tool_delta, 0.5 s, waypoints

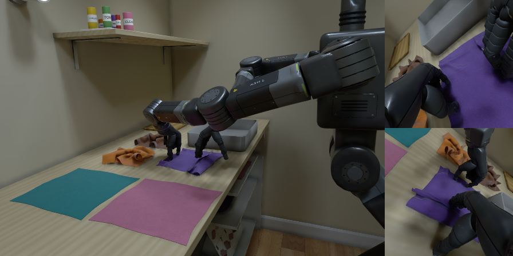R 62 348 985, 6 99 -10, -85 10 52, 96, tips 15 -12 123, 21 106 124, 3 103 126, -12 107 122, -28 104 102. L -81 375 1084, 0 100 -1, -39 -1 -92, 27, tips 15 -19 124, 14 -79 126, 7 -44 74, -10 -40 66, -21 -39 59. Base. Camera 1191, 0 24 97, 100 2 0

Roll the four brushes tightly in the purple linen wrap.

R478531456498498477500t500501500i500501499m501503499r500500500l500500500 L502516479500500500498t500500500i500505500m500500500r500500501l500500500 B500500500
